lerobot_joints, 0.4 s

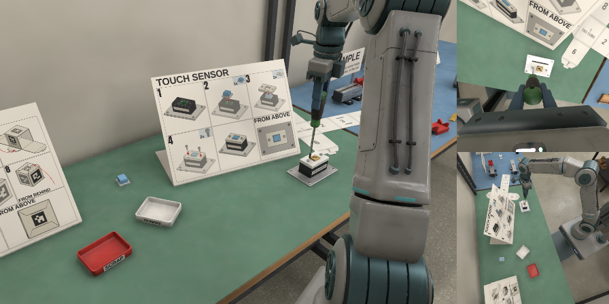R joints 64 29 10 82 -5 71 -56, 364 -460 236, -1 1 -100, 6 -100 -1, 31. Torso joints 460. Base. Camera 29 374 636, 50 -67 -54, -79 -61 2
{"j1.pos": 63.6, "j2.pos": 28.7, "j3.pos": 10.3, "j4.pos": 82.2, "j5.pos": -5.3, "j6.pos": 70.6, "j7.pos": -56.2, "grip.pos": 28, "t1.pos": 459.8, "forward.pos": 0.0, "left.pos": 0.0, "turn_left.pos": 0.0}

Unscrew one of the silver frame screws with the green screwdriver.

{"j1.pos": 56.4, "j2.pos": 28.2, "j3.pos": -0.7, "j4.pos": 82.1, "j5.pos": 1.1, "j6.pos": 70.4, "j7.pos": -9.5, "grip.pos": 24, "t1.pos": 459.7, "forward.pos": 0.1, "left.pos": 0.0, "turn_left.pos": 0.0}
